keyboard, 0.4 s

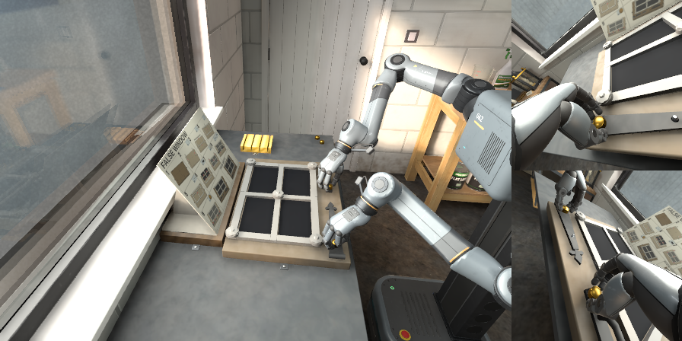R 277 691 896, 0 100 0, -82 -1 -58, 27, tips 17 25 123, 25 68 124, 6 69 125, -13 40 63. L 238 690 616, -2 100 0, 94 2 35, 28, tips 17 -24 123, 25 -68 125, 6 -68 124, -13 -41 61. Base. Camera 718, -1 57 82, 100 1 0

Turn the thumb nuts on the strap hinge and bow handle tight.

R> w2 q19 thumb 0 -1 0 L> a1 f1 q19 ring 0 1 3
